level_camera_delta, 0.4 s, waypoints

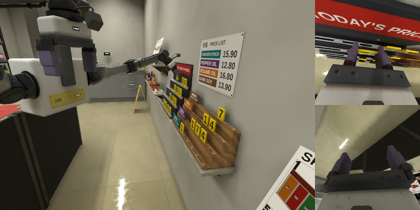R -205 33 374, 0 100 0, -38 0 -93, 94. L 161 128 1234, 66 75 12, 17 0 -99, 45. Base. Camera 454, 1 31 95, 100 -2 0

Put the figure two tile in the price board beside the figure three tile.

R500500500 L521513503500500500490 B500500500
